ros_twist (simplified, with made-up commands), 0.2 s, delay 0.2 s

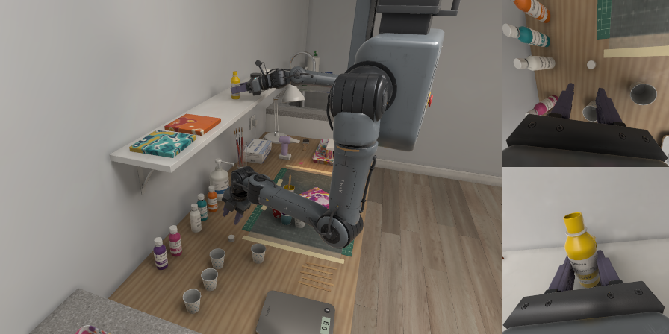R 703 -314 505, 92 30 -26, 31 -95 -1, 42. L 453 125 154, 32 -12 -94, -94 5 -33, 42. Base. Camera -100 968 888, 43 -77 -46, -87 -49 0

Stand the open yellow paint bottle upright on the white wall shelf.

right_twist: {linear: {x: -0.003, y: 0.002, z: -0.025}, angular: {x: 0.00, y: 0.00, z: 0.00}}
right_gripper: {position: 0.039}
left_twist: {linear: {x: 0.000, y: 0.000, z: 0.000}, angular: {x: 0.00, y: 0.00, z: 0.00}}
left_gripper: {position: 0.042}
cmd_vel: {linear: {x: 0.000, y: 0.000}, angular: {z: 0.00}}
